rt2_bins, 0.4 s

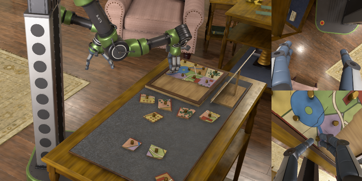R 525 64 844, 1 0 -100, 35 -94 1, 14, tips 0 -16 145, 12 15 147, -12 15 147. L 128 221 738, 16 0 -99, -99 0 -16, 126, tips 0 75 145, 12 -74 147, -12 -74 147. Base. Camera 345 -1796 1826, 0 85 -52, 100 4 6

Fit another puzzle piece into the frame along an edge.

0 122 87 144 128 128 113 225 128 128 128 128 128 128 128 128 128 128 128 128 128 128 128 0 128 128 128 128 128 128 128 128 128 128 128 128
